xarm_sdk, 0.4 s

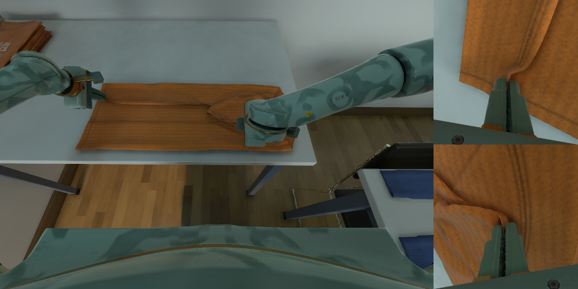R 461 -97 29, 49 0 -87, -87 0 -49, 3. L 589 404 25, 49 0 -87, -87 0 -49, 2. Base. Head 0 63. Camera 173 0 472, 45 0 -89, 0 -100 0
right.set_servo_cartesian([461.4, -97.0, 28.9, -150.4, -0.2, -90.0])
right.set_gripper_position(23)
left.set_servo_cartesian([588.5, 403.6, 25.1, -150.8, 0.1, -90.2])
left.set_gripper_position(18)
base.move(0.0, 0.0, 0.0)
head.move(0.0, 62.9)

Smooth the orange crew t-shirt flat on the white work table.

right.set_servo_cartesian([455.2, -93.0, 28.7, -150.9, -0.2, -90.0])
right.set_gripper_position(33)
left.set_servo_cartesian([588.6, 403.7, 25.1, -150.8, 0.1, -90.2])
left.set_gripper_position(15)
base.move(-0.1, 0.0, 0.0)
